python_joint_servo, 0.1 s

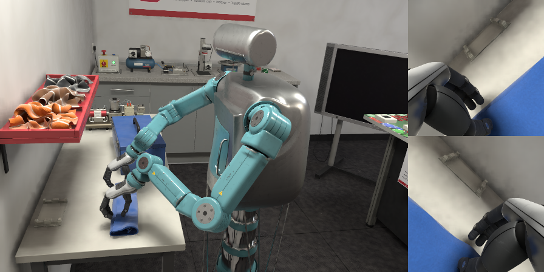R joints 54 34 -76 106 20 -76 73, 489 -122 48, 2 0 -100, 100 -1 2, 30, tips 15 24 124, 21 69 126, 4 69 125. L joints 36 18 -53 102 5 -84 54, 486 72 48, 2 0 -100, -100 1 -2, 25, tips 16 -28 123, 21 -67 125, 4 -70 125. Torso joints 387. Base. Camera 441 1133 768, -21 -91 -37, -98 20 6
right.servo_j([0.944, 0.590, -1.330, 1.845, 0.343, -1.331, 1.280])
right.gripper.move(0.030)
right.move_thumb(0.015, 0.024, 0.124)
right.move_index(0.021, 0.069, 0.126)
right.move_middle(0.004, 0.069, 0.125)
left.servo_j([0.625, 0.306, -0.926, 1.782, 0.094, -1.461, 0.938])
left.gripper.move(0.025)
left.move_thumb(0.016, -0.028, 0.123)
left.move_index(0.021, -0.067, 0.125)
left.move_middle(0.004, -0.070, 0.125)
torso.move(0.387)
base.move(0.000, 0.000, 0.000)

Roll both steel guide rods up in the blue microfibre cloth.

right.servo_j([0.926, 0.584, -1.336, 1.821, 0.322, -1.306, 1.285])
right.gripper.move(0.031)
right.move_thumb(0.016, 0.024, 0.124)
left.servo_j([0.613, 0.305, -0.933, 1.757, 0.082, -1.430, 0.946])
left.gripper.move(0.030)
left.move_thumb(0.015, -0.024, 0.124)
left.move_index(0.021, -0.069, 0.126)
left.move_middle(0.004, -0.069, 0.126)
